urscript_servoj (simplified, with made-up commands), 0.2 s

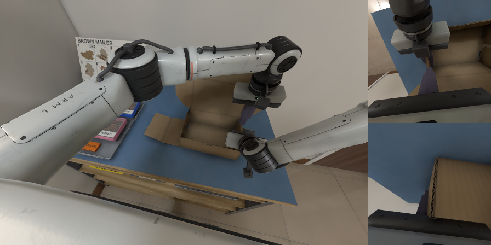R joints 109 20 -144 125 -156 69 -42, 508 -149 25, 77 -3 -64, 5 100 1, 10. L joints 93 -13 -89 57 86 -85 68, 501 -143 115, 15 -7 -99, 5 100 -6, 0. Torso joints 316. Base. Head 12 50. Camera 141 17 481, 63 13 -76, 21 -98 0
right: servoj([1.8961, 0.3461, -2.5210, 2.1740, -2.7241, 1.1987, -0.7378])
right: rq_move(236)
left: servoj([1.6299, -0.2341, -1.5592, 0.9929, 1.5057, -1.4851, 1.1862])
left: rq_move(255)
set_torso([0.316])
set_base([0.000, 0.000, 0.0000])
set_head([0.2097, 0.8736])

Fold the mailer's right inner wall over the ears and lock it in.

right: servoj([1.7987, 0.3133, -2.5587, 2.1370, -2.8491, 1.3249, -0.6622])
right: rq_move(237)
left: servoj([1.6221, -0.2439, -1.5801, 0.9751, 1.5068, -1.4575, 1.1805])
set_torso([0.309])
set_base([0.000, 0.000, 0.0002])
